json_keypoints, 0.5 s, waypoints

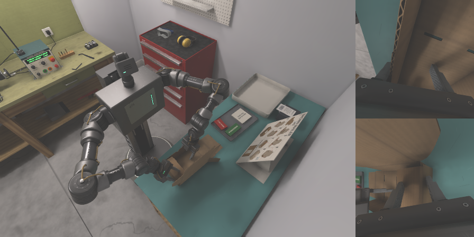R 517 -114 80, 45 46 -76, 14 -88 -45, 51. L 450 53 20, -8 -31 -95, 100 -1 -8, 72. Base. Camera 823 -352 1098, -45 42 -79, 71 70 -3
{"right": {"points": [463.4, -169.6, 171.5, 512.0, -82.8, 95.7, 521.9, -144.9, 63.7]}, "left": {"points": [458.5, 90.6, 133.6, 495.3, 52.6, 16.5, 403.7, 53.5, 23.5]}, "base": [0.0, 0.0, 0.000]}

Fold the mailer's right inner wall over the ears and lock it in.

{"right": {"points": [463.1, -119.1, 151.6, 519.7, -76.0, 49.6, 517.1, -140.5, 41.7]}, "left": {"points": [461.1, 91.8, 125.6, 494.6, 54.2, 7.3, 403.1, 55.1, 16.9]}}
